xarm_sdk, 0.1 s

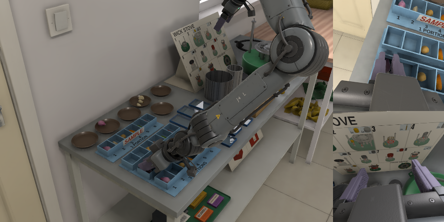R 349 -278 255, 48 -7 -87, 8 -99 12, 94. L 179 476 34, 71 7 -70, 11 -99 0, 16. Base. Camera -356 1075 739, 51 -67 -53, -80 -60 0
right.set_servo_cartesian([349.2, -277.7, 255.3, 171.9, -28.0, 8.3])
right.set_gripper_position(850)
left.set_servo_cartesian([179.5, 476.1, 34.4, 179.7, -45.6, 6.4])
left.set_gripper_position(143)
base.move(0.0, 0.0, 0.0)

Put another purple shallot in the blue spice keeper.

right.set_servo_cartesian([349.5, -277.3, 255.6, 171.9, -28.0, 8.3])
left.set_servo_cartesian([179.8, 476.7, 34.6, 179.8, -45.4, 6.5])
left.set_gripper_position(254)
base.move(-0.1, -0.1, 0.0)
